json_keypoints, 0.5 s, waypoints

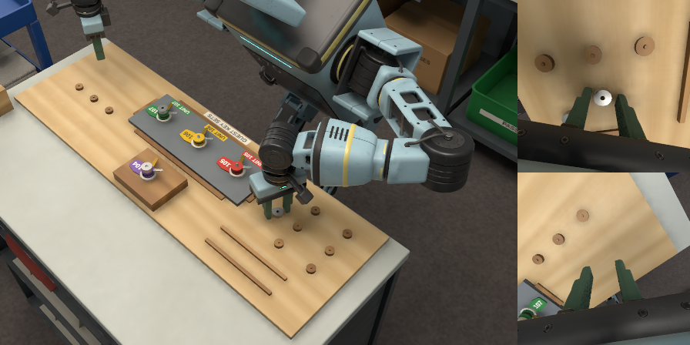R 410 -376 103, 0 0 -100, -45 -89 0, 33. L 424 273 29, 0 0 -100, 93 -37 0, 35. Base. Camera 1026 804 1097, -46 -45 -76, -70 72 0
{"right": {"points": [410.3, -375.9, 223.3, 422.3, -352.0, 103.3, 398.2, -399.3, 103.3]}, "left": {"points": [424.2, 272.9, 148.7, 449.0, 262.5, 28.6, 398.4, 282.9, 28.8]}, "base": [0.0, 0.0, 0.000]}

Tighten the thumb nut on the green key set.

{"right": {"points": [410.3, -371.7, 223.3, 420.3, -346.9, 103.4, 400.1, -396.0, 103.3]}, "left": {"points": [423.4, 272.3, 146.2, 441.5, 264.6, 26.1, 404.8, 279.4, 26.2]}, "base": [0.1, -0.5, 0.000]}
